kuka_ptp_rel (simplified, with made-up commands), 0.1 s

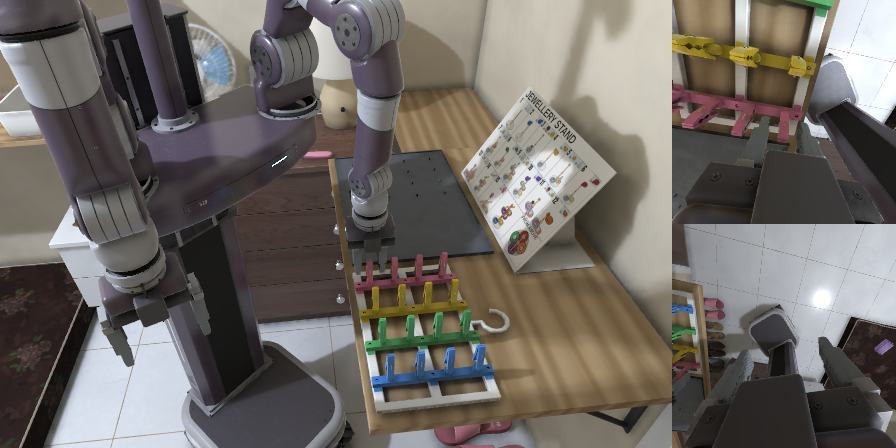R joints 21 24 0 148 1 7 -2, 281 -271 271, 1 0 -100, -34 -94 0, 94. L joints -4 23 74 89 1 -6 -39, 285 172 80, 0 0 -100, -68 -74 0, 40. Torso joints 885. Base. Camera 743 -407 802, -53 56 -63, 74 67 -3

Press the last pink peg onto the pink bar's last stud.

R: PTP_REL {A1 0.02, A2 -0.02, A3 0.16, A4 -0.04, A5 0.03, A6 -0.11, A7 -0.06}
L: PTP_REL {A1 0.00, A2 -1.94, A3 -1.03, A4 2.46, A5 0.12, A6 0.49, A7 -0.11}
